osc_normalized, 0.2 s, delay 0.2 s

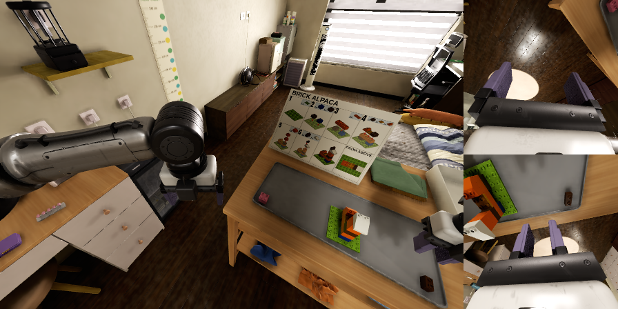R 360 -471 147, 0 0 -100, -57 -82 0, 29. L 442 77 252, 0 0 -100, 0 -100 0, 94. Base. Camera 242 0 571, 72 0 -69, 0 -100 0

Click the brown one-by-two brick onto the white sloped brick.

[-0.083, -0.104, -0.203, -0.007, -0.002, -0.035, 0.38, 0.000, 0.000, 0.000, 0.000, 0.000, 0.000, -1.00, 0.000, 0.000, 0.000]
